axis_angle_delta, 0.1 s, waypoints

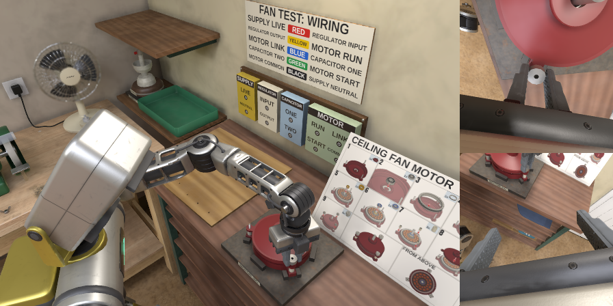R 269 -259 263, 66 46 -59, 74 -52 42, 110. L 499 -27 88, 0 0 -100, 99 10 0, 23. Base. Camera 267 -515 831, 15 78 -60, 97 -24 -7

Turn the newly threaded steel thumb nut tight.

right position: 0.0 0.0 0.0
left position: 0.0 0.0 0.1; rotation: 0.00 0.00 -1.00 14.8; gripper: 0.0
